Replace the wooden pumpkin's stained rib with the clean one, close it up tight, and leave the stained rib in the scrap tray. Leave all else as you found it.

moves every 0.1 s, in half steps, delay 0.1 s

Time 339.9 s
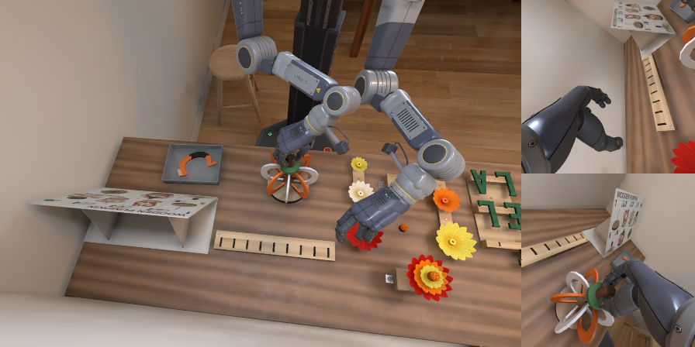C565 R518682347500600499403500477019t515528624i524563626m506563625r490543556l478542551e494643412 L553667289491592461594521526071t515496624i524410625m506411625r490460566l479461560e574650385

R500500504500466500500t500497500i500504500m500504500
R500496504500444500500t500493500i500508500m500507500r500499502l500499501
R499496506499422498500t500495500i500507499m500507500r500498504l501498503
R499498506499406498500i500504499m500504500r500499503l501498506
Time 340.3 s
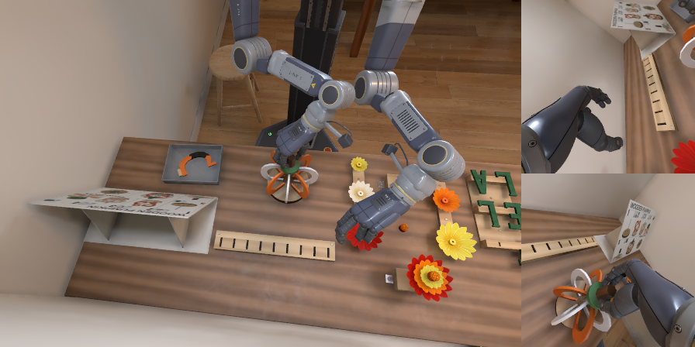C565 R518682347500600500415500447032t515523625i524570626m506569625r490542557l478541552e486649419 L553668289491592461594521526071t515496624i524410625m506411625r490460566l479461560e574650385

R497498507500402500500r500499506l500500504
R499498506500400500500t501500500l500500502
R498500504499400498500r500500504l500500502e457520559
R497500502497400499500r500500502
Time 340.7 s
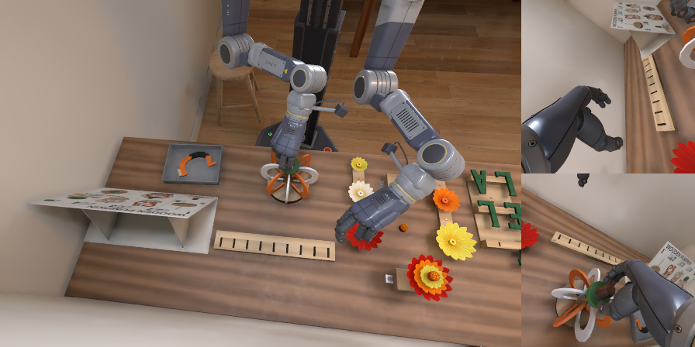C565 R518682348500600501466501406035t515521625i524572625m506572625r490541563l478540556e478654430 L553667290491592461594521526071t515496624i524410625m506411625r490460566l479461560e574650385

R497500502497400499500r500500502l500500502
R497500502500398500500
R497498499500398500500
R497498499500400500500l501499501
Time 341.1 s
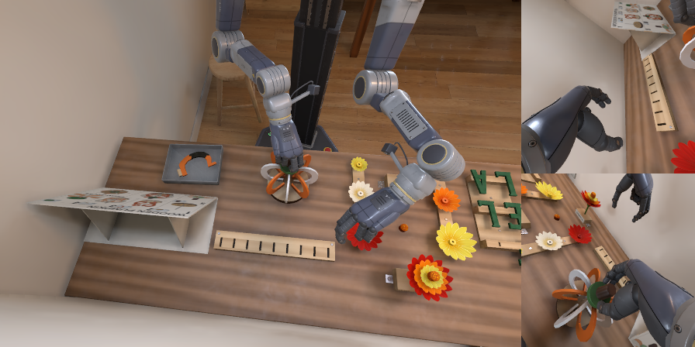C565 R517682348500600500549500413035t515521625i524572625m506572625r490541565l478540559e468654434 L553667289491592461594521526071t515496624i524410625m506411625r490460566l479461560e574650384

R497500499500400500500
R497500499502398499500
R500498500502402499500
R503498501501412497500r500500501
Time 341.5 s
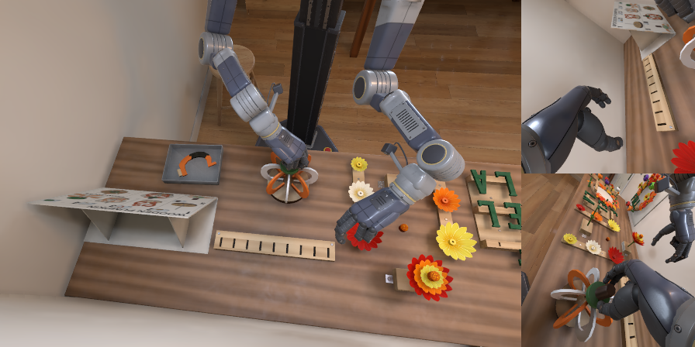C565 R517682347499600500596500471035t515521625i524572625m506572625r490541565l479539560e461645418 L553667289491592461594520526071t515496624i524410625m506411625r490460566l479461560e574650385

R504496502501446497500
hold
hold
hold
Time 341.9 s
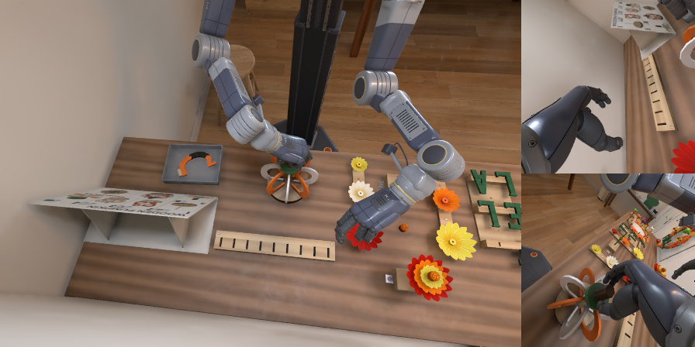C565 R518682347501600500600499503035t515521625i524572625m506572625r490541566l479539560e462641412 L553668289491592461594521526071t515496624i524410625m506411625r490460566l479461560e574650385

hold
hold
R498502501
hold
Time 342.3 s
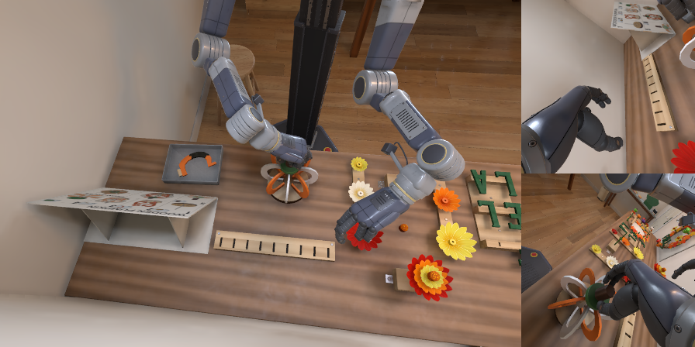C565 R518682347501600500600499503035t515521625i524572625m506572625r490541566l479539560e462641412 L553667289491592461594521526071t515496624i524410625m506411625r490460566l479461560e574650385

hold
hold
Rt500506500i500496500m500495500
hold
Ri500496500m500495500
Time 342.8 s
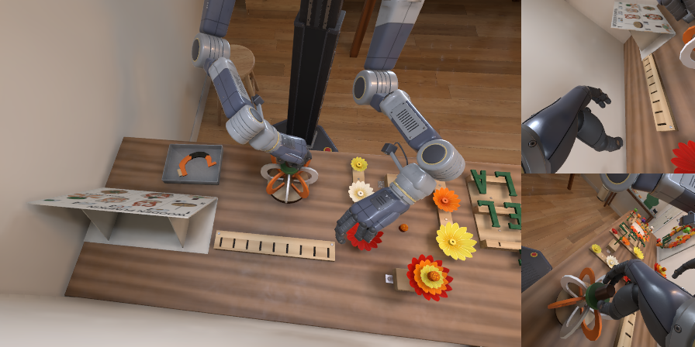C565 R517682347501600500600499503030t515524625i524570625m506569625r490541566l479539560e462641412 L553667289491592461594521526071t515496624i524410625m506411625r490460566l479461560e574650385

Rt500505500i500496500m500495500
Rt500504500i500496500m500495500
Rt499500500i500496500m500495500
Ri500496500m500500499
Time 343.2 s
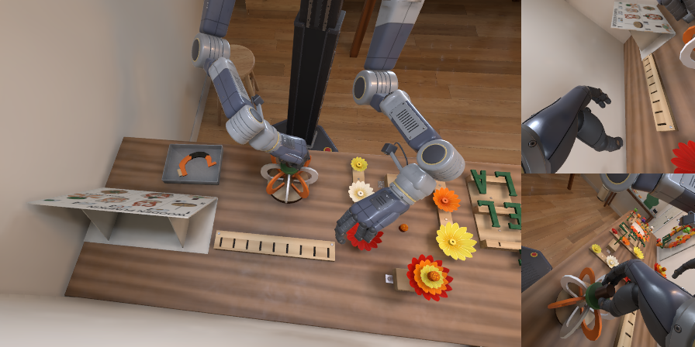C565 R517682347501600500600499503022t515528625i524565625m506564626r490541566l479539560e462641412 L553667289491592461594521526071t515496624i524410625m506411625r490460566l479461560e574650385

R499500503t500503499i499500500m500498499
Rt501512497i499498499m500495498r500500498l500500499
Rt502519495i499494498m499491497r500500497l500500497
R499502503498514501500t501517495m499492497l501500497
R499508503498540501500r500500497
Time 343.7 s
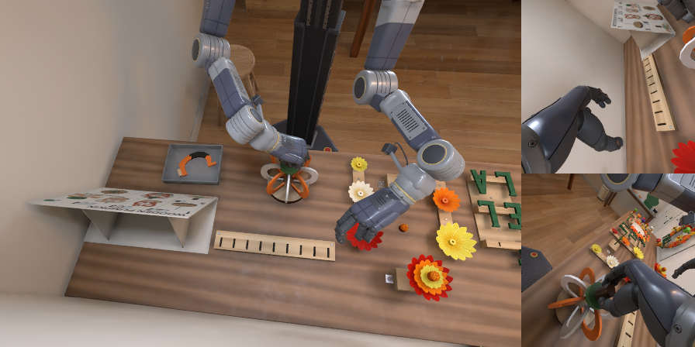C565 R517682347501600500600499502019t516530624i524564625m506563625r490541564l479539558e462641412 L553667289491592461594521526071t515496624i524410625m506411625r490460566l479461560e574650385

R498510504501566502500t501516495i499493498m500492497r500500497l501501497
R498510504501588502500t501518495i499492498m500491497
R498510504501600502500t502520494i498491497m500489496r500500497l500500498
R499510506500604500500t502521493r500500497l500500498
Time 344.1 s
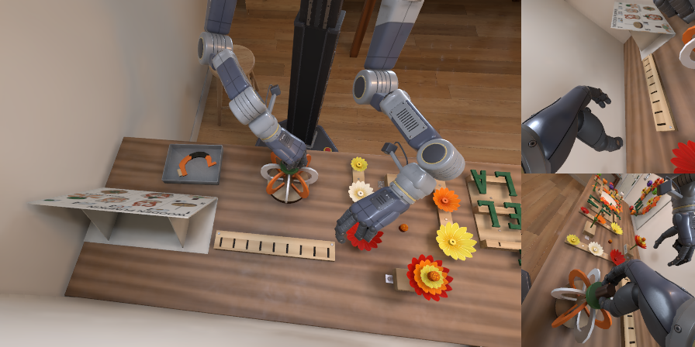C565 R517682347500600500581500441018t515530624i524563625m506563625r490540560l479540554e464651428 L553667290491592461594521526071t515496624i524410625m506411625r490460566l479461560e574650385

R499510506500604500500l500500498
R500510504503604501500r500501497l500501498
R500510504503606501500e530508507
R500510504501606502500e526498481
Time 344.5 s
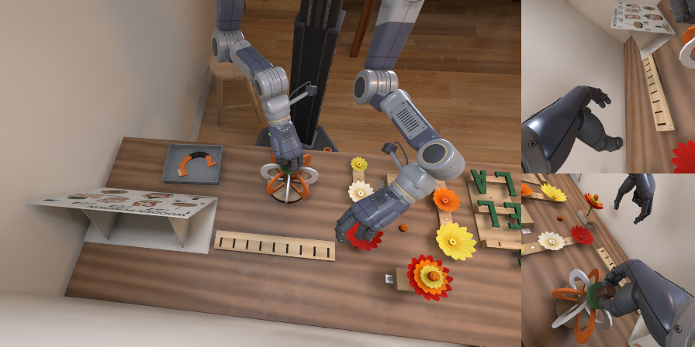C565 R517682347501600500525500403018t515530624i523563625m506563625r490541557l479540552e471655436 L553667290491592461594521526071t515496624i524410625m506411625r490460566l479461560e574650384

R500510504501604502500r499501499l500501499
R501510502503604501500
R501510502503606501500
R501510502501606502500
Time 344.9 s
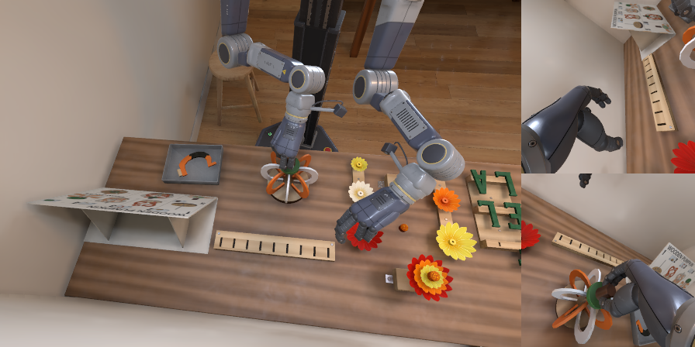C565 R518682347501600500450500414018t514530624i523563624m506563625r490542556l478541551e478653428 L553667290491592461594521526071t515496624i524410625m506411625r490460566l479461560e574650384

R498510501501602502500
R498510501500596500500
R498508501500574500500t505522493r500501499
R498508504503536501500
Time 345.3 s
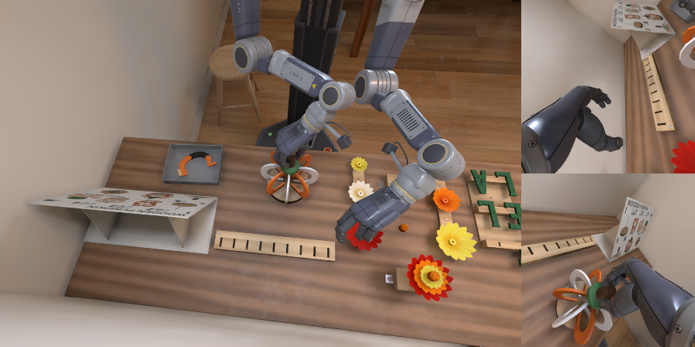C565 R518682347500600499403500474018t513530624i523562624m506563625r490542556l478542551e493644413 L553667290491592461594521526071t515496624i524410625m506411625r490460566l479461560e574650384

hold
hold
R499500503500500500500
hold
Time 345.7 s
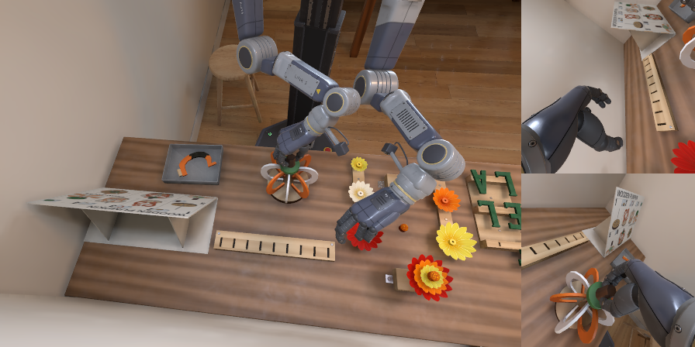C565 R518682347500600500402500478018t514530624i523563625m506563625r490543556l478542551e494643412 L553667289491592461594521526071t515496624i524410625m506411625r490460566l479461560e574650384

R498500501
hold
R499498503t506522493
hold
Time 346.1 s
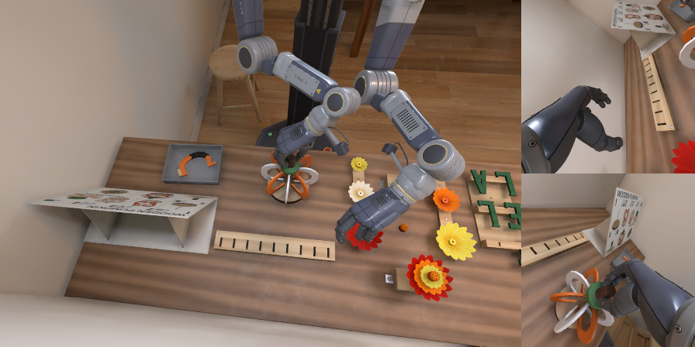C565 R518682347500600500402500478018t514530624i523563625m506563625r490543556l478542551e494643412 L553667289491592461594521526071t515496624i524410625m506411625r490460566l479461560e574650384

hold
hold
R498500504t502521493m500490496
R497504502t501510497i499496499m500495498
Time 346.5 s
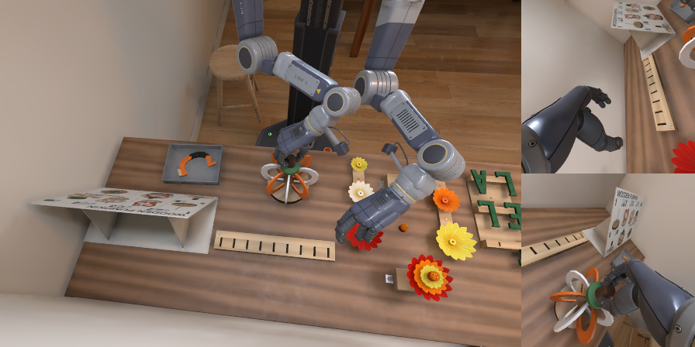C565 R518682347500600500402500478018t517530624i523563625m506563625r490543556l478542551e494643412 L553667289491592461594521526071t515496624i524410625m506411625r490460566l479461560e574650385

R497508502500498500500t499500500i500501500m499500500
R497506502500494500500t500499500i500502500m500502500
R498504504500486500500t500498500i500503500m500503500
R499500503500466500500t500497500i500504500m500504500
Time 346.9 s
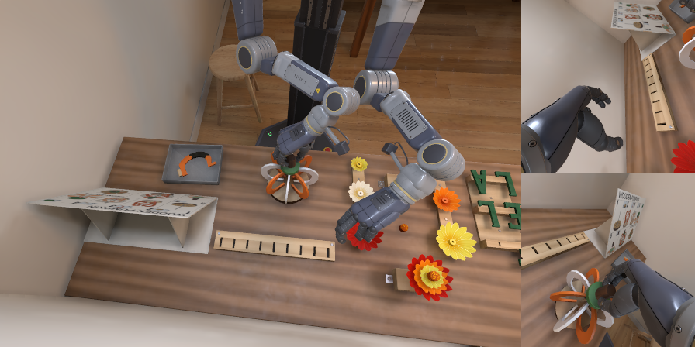C565 R518683347500600500403500475022t517527625i523565625m506564625r490543556l478542551e494644412 L553667289491592461594521526071t515496624i524410625m506411625r490460566l479461560e574650385

R500494504500444500500t499494500i500506500m500507500r500499502l500499502
R500494507499422498500r500499503l500499503
R500498507499408498500t499497499r500498507l501497504
R499498506500402500500t499500500l501499505
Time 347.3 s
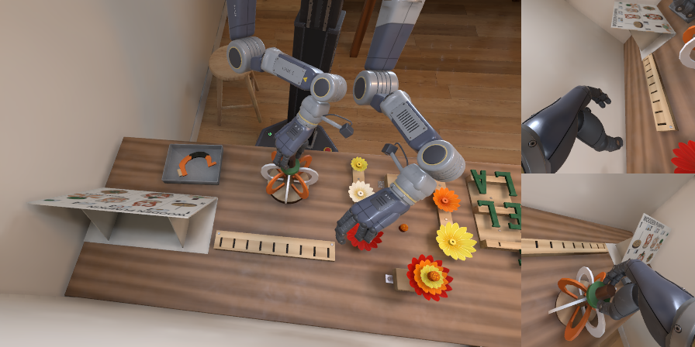C565 R518682347500600500426500432034t516522625i523571625m506571625r490541558l478540553e486649419 L553668289491592461594521526071t515496624i524410625m506411625r490460566l479461560e574650385

R498498504500400500500i500500501r500500503
R497500502500398500500r500500502l500500503
R497500502500398500500r500500502e464512544
R497498502497400499500r500500502l500500502
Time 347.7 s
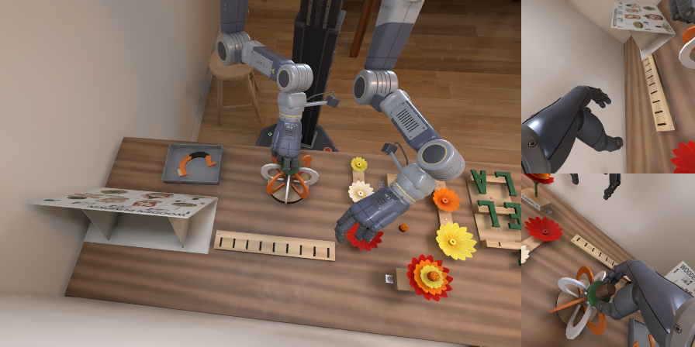C565 R518682348500600501504501400034t515522625i523571626m506572625r490540564l478539558e474656435 L553667289491592461594521526071t515496624i524410625m506411625r490460566l479461560e574650384

R497498502499400498500r500500502
R497500499500400500500
R497500499500398500500
R497500499500398500500
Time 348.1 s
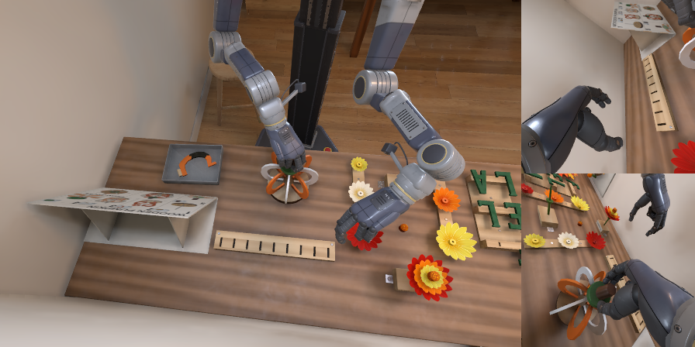C565 R517682347499600500565500424034t515522625i523571626m506572625r490540566l478539559e469654434 L553667289491592461594521526071t515496624i524410625m506411625r490460566l479461560e574650384

R497500499500400500500
R501498502502402499500
R504496502501412497500
R503496501499448498500
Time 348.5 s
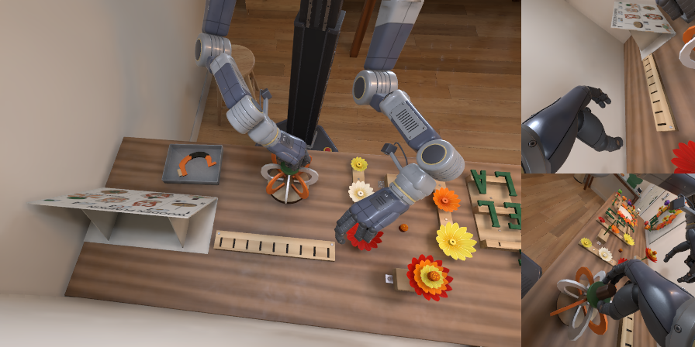C565 R517682347500600500599500488034t515522625i523571626m506572625r490540566l478539559e462645419 L553667289491592461594520526071t515496624i524410625m506411625r490460566l479461560e574650385

R501498502500482500500
hold
hold
hold
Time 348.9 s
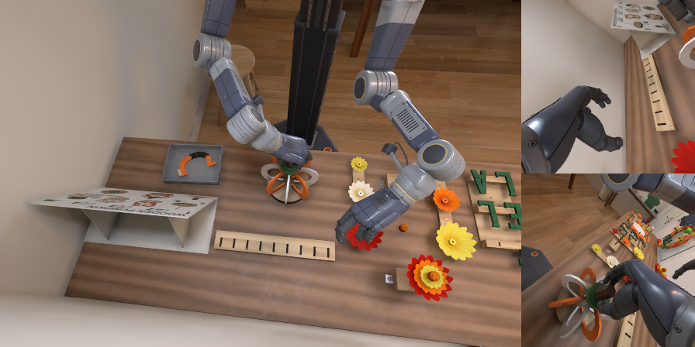C565 R518682347500600500600500503034t515522625i523571626m506572625r490540566l478539559e462641412 L553667289491592461594521526071t515496624i524410625m506411625r490460566l479461560e574650385

hold
Rt500506500i500494500m500495500
hold
Rt500506500i500493500m500495500
Rt500505500i500493500m500495500
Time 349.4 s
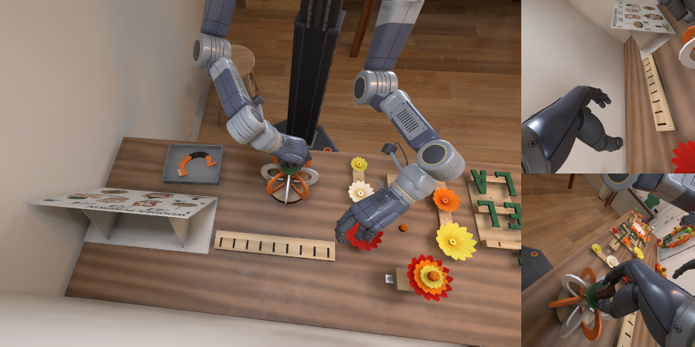C565 R517682347500600500600500503025t515527625i523566626m506567625r490540566l478539559e462641412 L553668289491592461594521526071t515496624i524410625m506411625r490460566l479461560e574650385

Rt500505500i500498499m500495500
Rt500501500i500497499m501500500
Rt501509497i499494498m500497498r500500499l501500499
Rt501515495i499491498m500494497r500500497l501500497
R499502503500514500500t501515495i499491497m499493497
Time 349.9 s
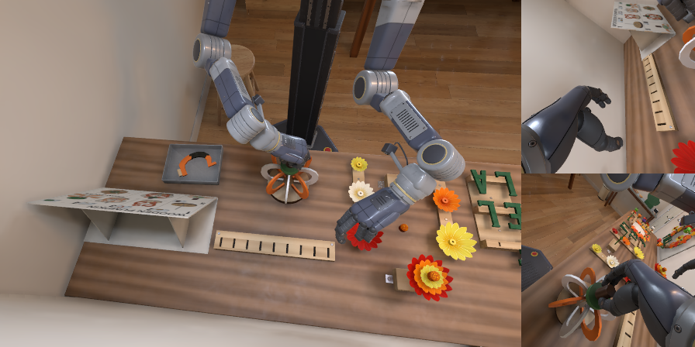C565 R518682347500600500600500503020t515529625i524564626m507565625r490540566l479539559e462641412 L553667289491592461594521526071t515496624i524410625m506411625r490460566l479461560e574650385

R497508502500540500500t501515495i499490497r500500497l501500497e493522533
R497510502500568500500t502516495i498490497m500493497r500500497l501500498
R496510505500590500500t503518495i497489497m500492498l500500498
R496508505501600502500t503520494i497488497m500491497r500500497l500500498
